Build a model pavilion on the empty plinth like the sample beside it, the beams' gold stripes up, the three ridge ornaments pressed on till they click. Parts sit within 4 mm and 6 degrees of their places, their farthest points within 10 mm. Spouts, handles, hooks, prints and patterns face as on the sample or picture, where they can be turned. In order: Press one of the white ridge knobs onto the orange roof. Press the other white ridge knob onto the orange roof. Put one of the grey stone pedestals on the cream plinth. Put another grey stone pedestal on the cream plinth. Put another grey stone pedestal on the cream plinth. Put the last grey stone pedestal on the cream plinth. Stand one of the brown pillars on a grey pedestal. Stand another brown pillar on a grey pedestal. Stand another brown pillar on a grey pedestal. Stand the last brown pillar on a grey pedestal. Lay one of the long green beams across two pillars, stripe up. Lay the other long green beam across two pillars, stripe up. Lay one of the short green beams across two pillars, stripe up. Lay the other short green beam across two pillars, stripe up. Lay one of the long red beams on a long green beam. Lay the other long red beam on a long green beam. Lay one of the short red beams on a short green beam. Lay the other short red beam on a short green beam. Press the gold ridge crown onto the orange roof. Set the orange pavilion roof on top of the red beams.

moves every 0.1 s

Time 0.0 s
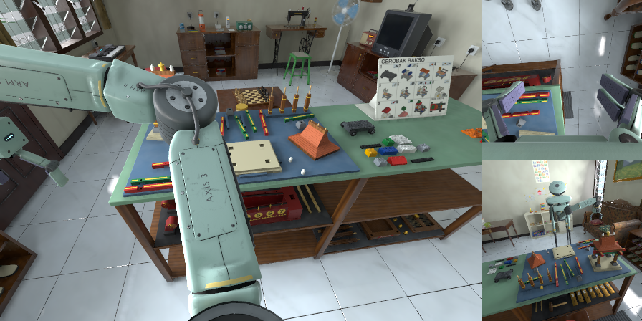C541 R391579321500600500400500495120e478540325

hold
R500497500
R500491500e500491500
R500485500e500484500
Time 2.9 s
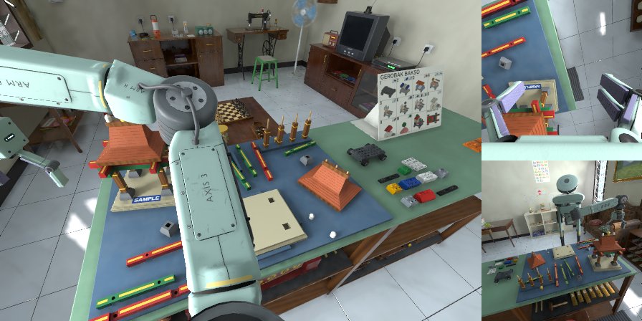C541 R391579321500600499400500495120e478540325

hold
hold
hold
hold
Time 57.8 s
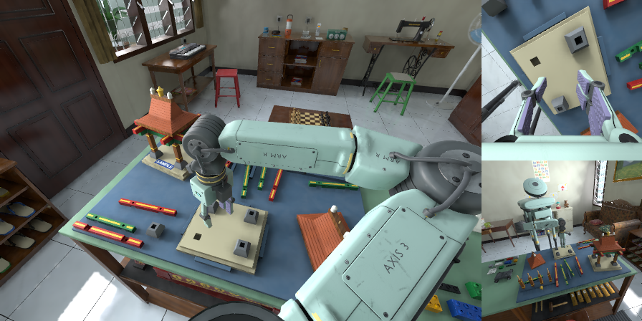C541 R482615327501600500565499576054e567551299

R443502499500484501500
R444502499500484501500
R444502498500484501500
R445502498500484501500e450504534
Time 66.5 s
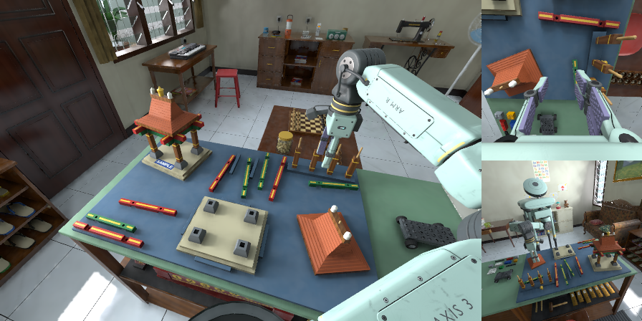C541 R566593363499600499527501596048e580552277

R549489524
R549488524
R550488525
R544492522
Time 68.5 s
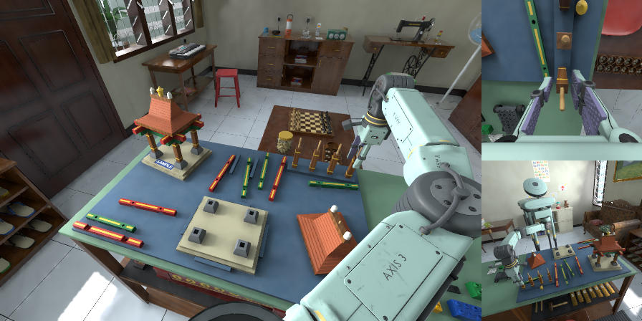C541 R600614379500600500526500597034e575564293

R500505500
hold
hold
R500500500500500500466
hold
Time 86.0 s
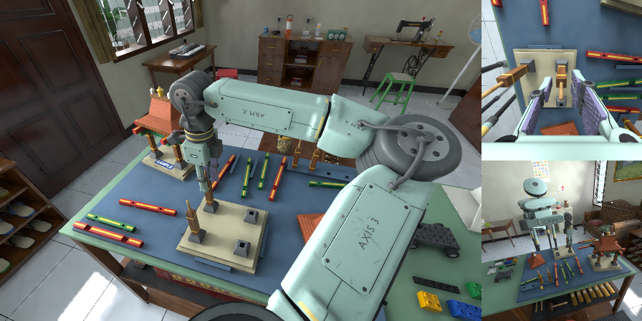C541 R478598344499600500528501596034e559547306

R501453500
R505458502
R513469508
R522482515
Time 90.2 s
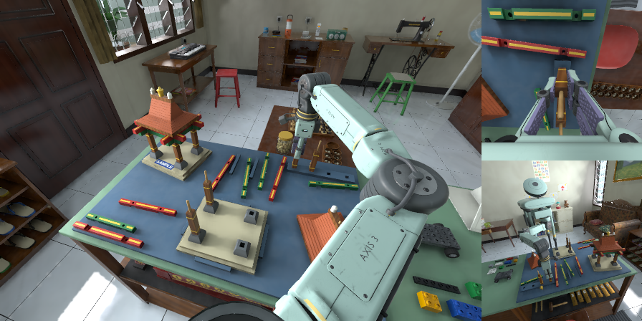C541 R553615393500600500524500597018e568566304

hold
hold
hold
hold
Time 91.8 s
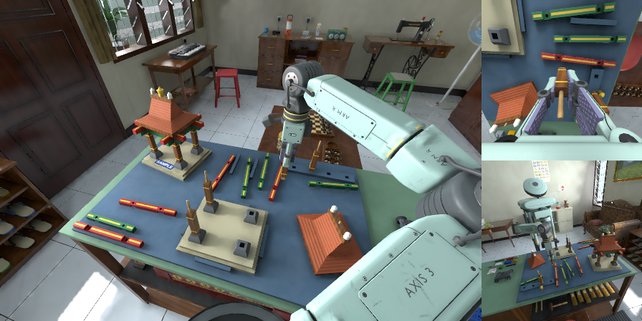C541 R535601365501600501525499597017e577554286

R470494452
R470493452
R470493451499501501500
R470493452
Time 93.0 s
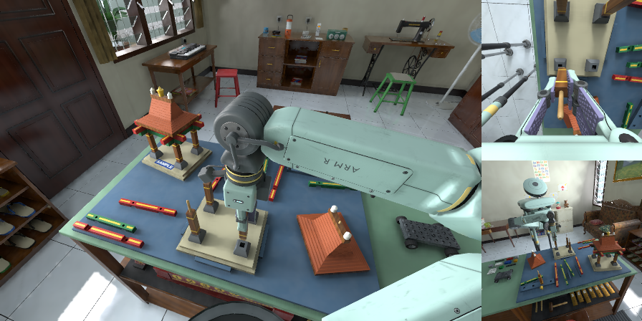C541 R502598312500600501526499597017e581547269

R498509497
hold
hold
R500505501499501500500
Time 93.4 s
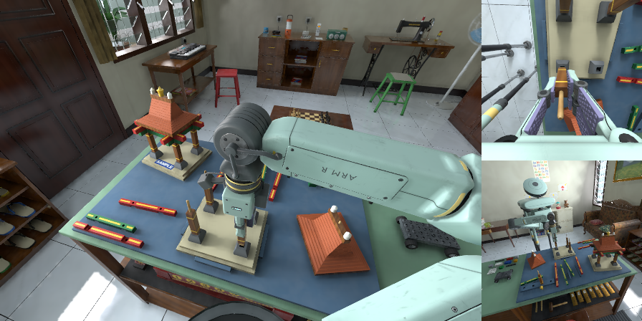C541 R501601311499600500527500596017e581548269

R501509501498503500500
R501510501
R500509500
R500509499
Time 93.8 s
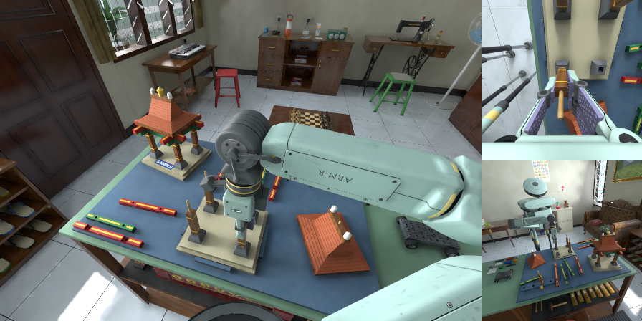C541 R502604311499600499529501596017e582549270

R500511499
R500512500
R500512500
hold
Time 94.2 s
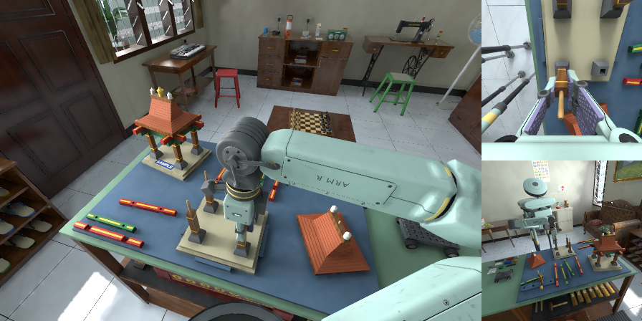C541 R502607312499600499529501596017e582550270

hold
R500507499
R500505499
R500504499
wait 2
R500504499499500500517
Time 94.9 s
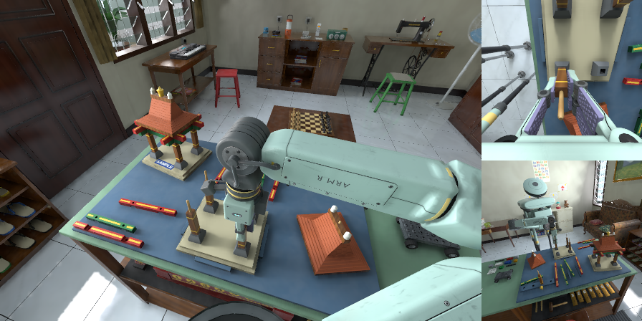C541 R502607311499600499529501596017e582550270

hold
hold
hold
hold
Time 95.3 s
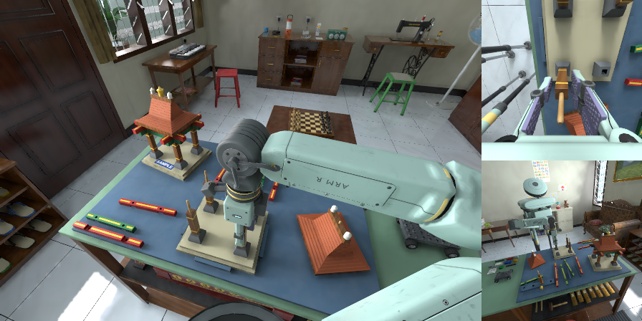C541 R502608311499600498529502596034e582551270

hold
R500494500
R500483500
R500469500
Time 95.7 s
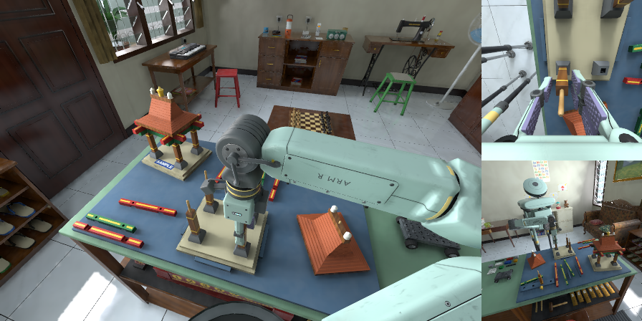C541 R502605311499600498529502596034e582549270

R500456500
R502452501
R504457503
R509468510
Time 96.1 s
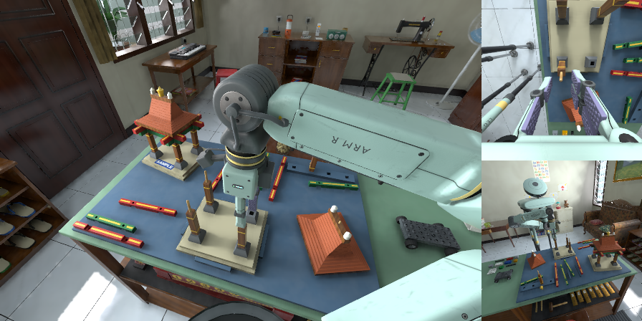C541 R503586311499600499529502596034e580543268

R517482520
R525493530
R532500538
R535503541e502509505
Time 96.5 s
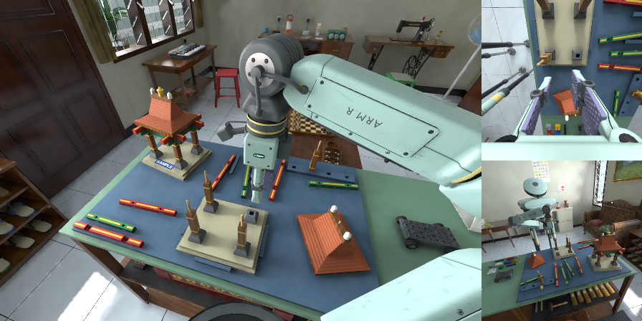C541 R513581323499600498529502596034e580545270

R536504543501499499500
R536504542
R537504543e498500507
R536504542e495491505
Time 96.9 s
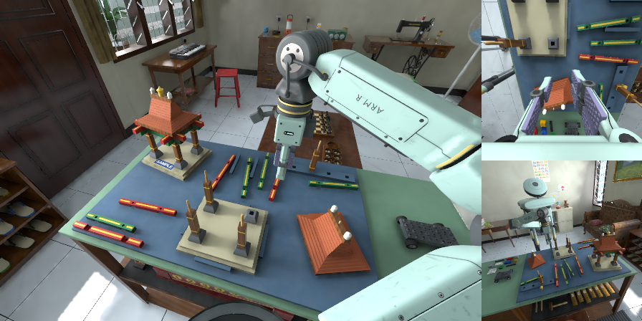C541 R528583341499600498528503596034e580548273

R536503542502500499500e495495510
R537503543e495502516
R536504543
R536504543501499499500
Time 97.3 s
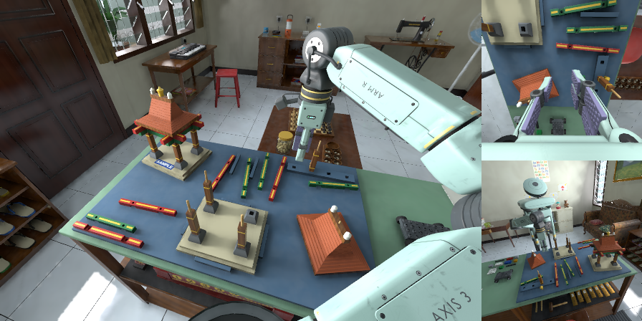C541 R542584357499600498528502596034e577548280

R536504542
R537504543502499499500
R536504542
R533505540
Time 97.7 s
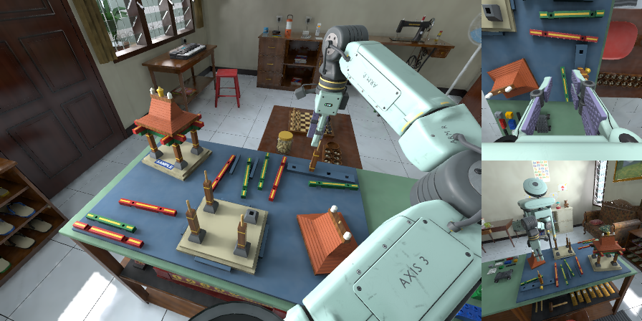C541 R559586377499600499527501596034e572550292

R529508535
R521513526501499499500
R513518516
R506517508
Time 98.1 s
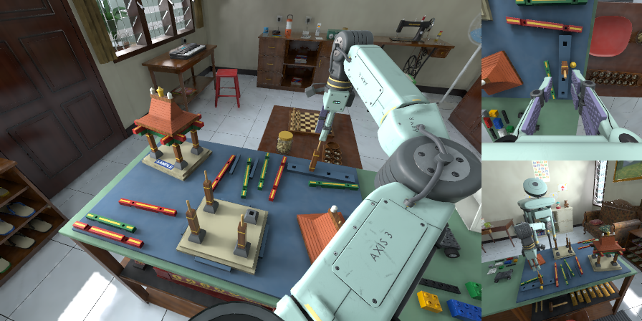C541 R569591388499600499526501596034e567553301

R502510503
hold
hold
hold
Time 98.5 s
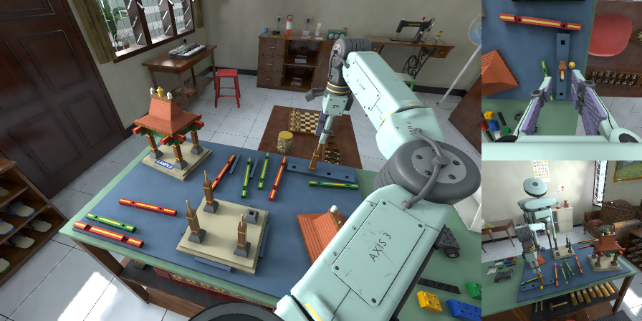C541 R569593389499600500526500596034e567554301

R500512500
R500526500
R500539500
R500543500501500500500
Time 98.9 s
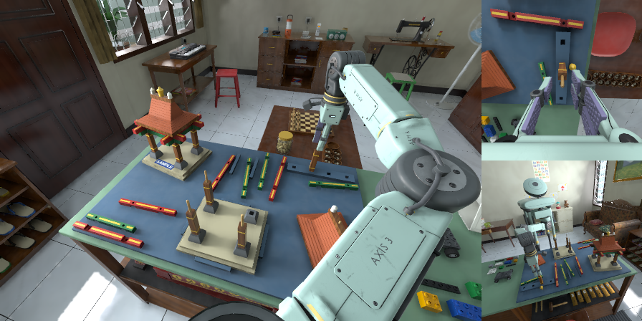C541 R569603389500600500526500596034e569559300

R500537500
R500528500
R500514500
hold
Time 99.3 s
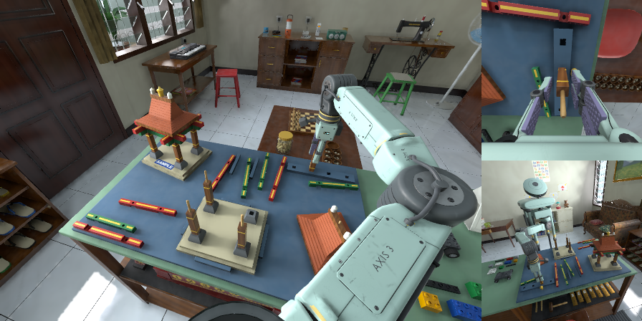C541 R569615389500600501526500596034e572565299

R500500500
R500500500
R500500500500500500466
hold
R500500500
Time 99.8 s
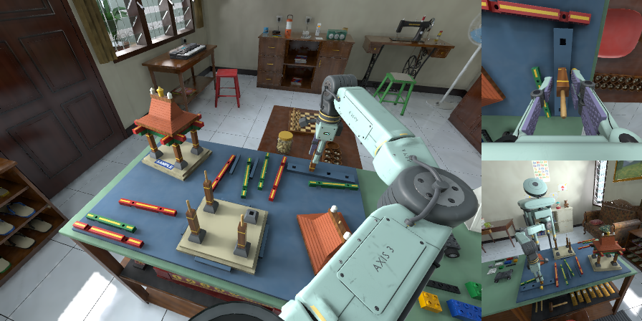C541 R569615389500600501526499596033e572565298

hold
hold
hold
hold
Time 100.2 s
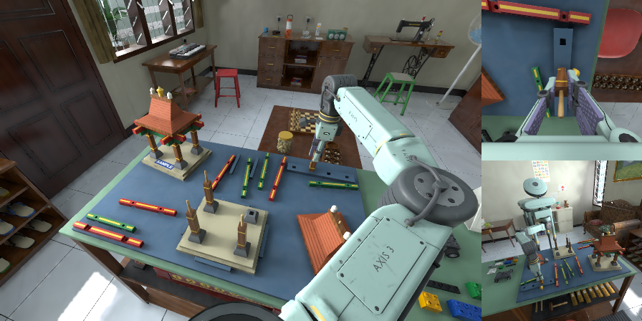C541 R569615389500600501526499596017e572565298

hold
R500499500
R500491500
R499482500
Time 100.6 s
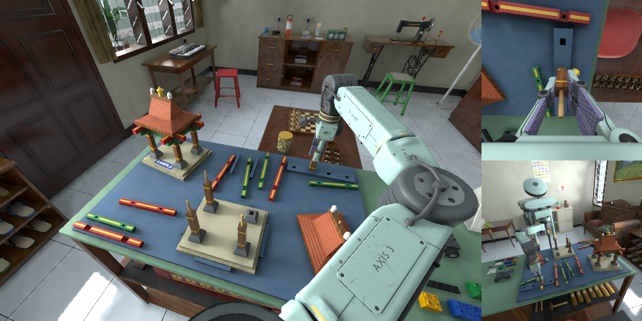C541 R569614389500600501526499596017e572564298

R494476496
R488475490
R478481480
R469488472
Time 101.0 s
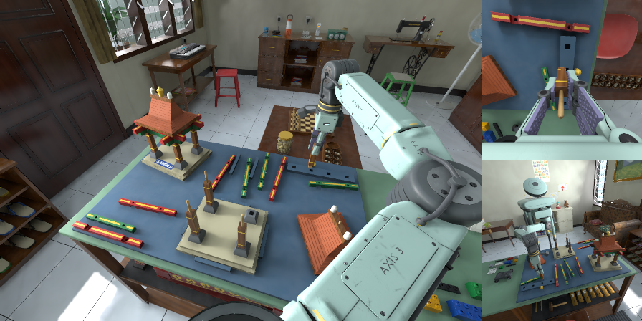C541 R564604384500600501526499596017e573559295

R463491466
R461492464
R459492463
R460492464
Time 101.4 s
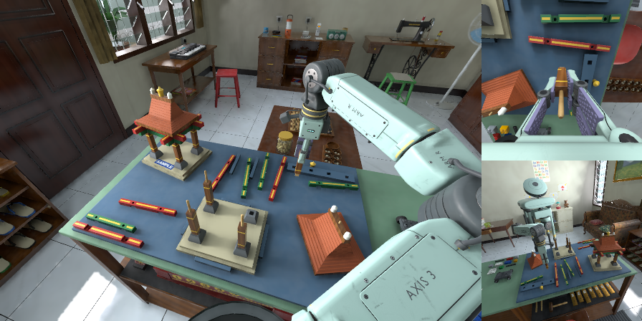C541 R547601369500600502526498596017e578556285

R460492464
R459492463498501501500
R460492464
R459491463
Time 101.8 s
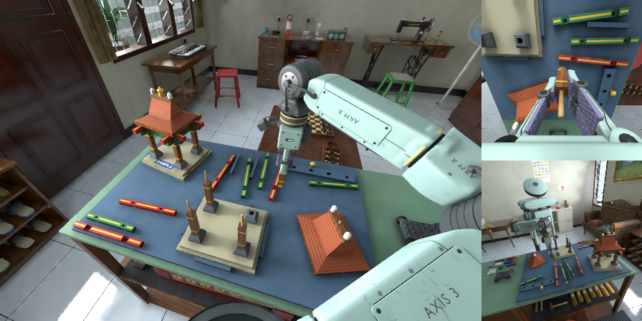C541 R530597354500600501527499596017e579552280

R460491464
R461493465
R466499469
R472505475
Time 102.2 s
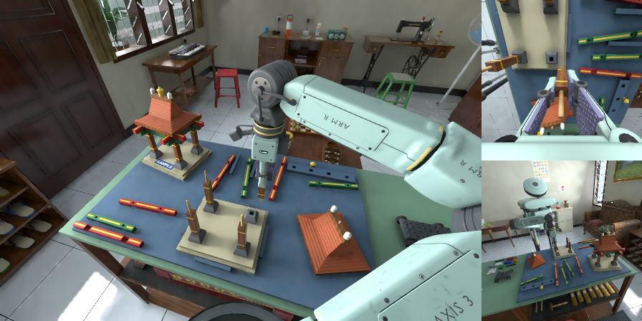C541 R514595339501600501527499596017e578548278

R482514484
R490518492
R496514497
hold
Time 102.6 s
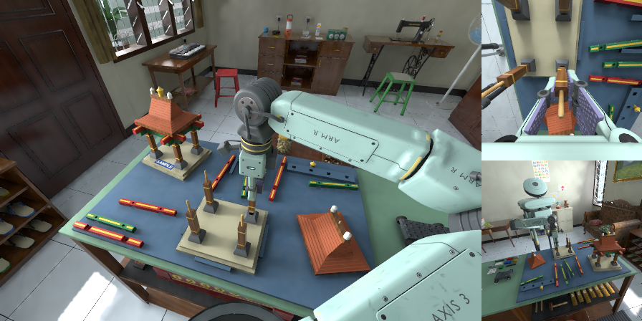C541 R509601335500600500527500596017e579550279

hold
hold
R500503501500501500500
R501506501499501500500
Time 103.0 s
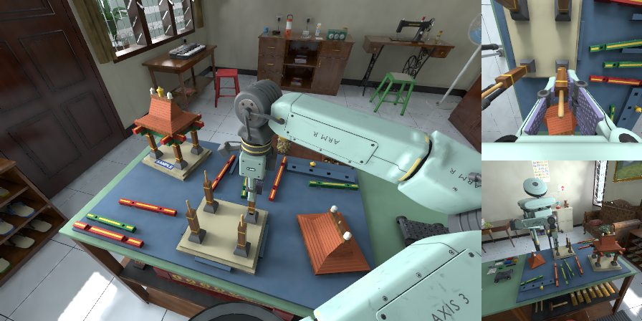C541 R509602335500600500528500596017e579550279

R501508501
R500508501
R500509500
R500510500
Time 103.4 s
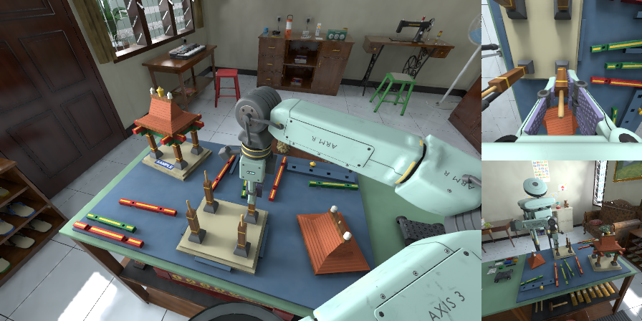C541 R509605335499600499528501596017e579551279

R500512500
R500512500
R500509500
R500506500
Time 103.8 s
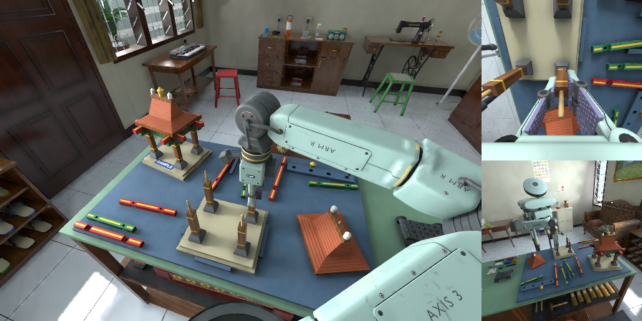C541 R509607335500600499528501596017e579553280

R500504500
R500502500
hold
hold
R500502500500501500511
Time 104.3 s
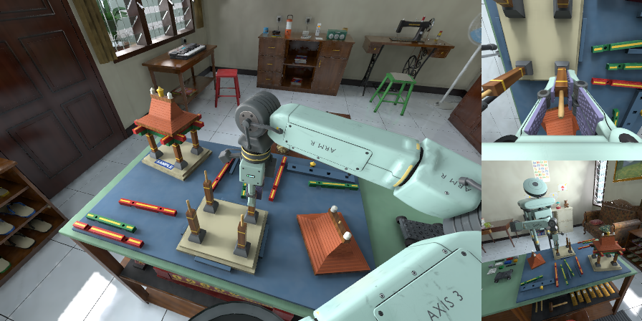C541 R509607335500600499528501596017e579552279

hold
hold
hold
R500493500
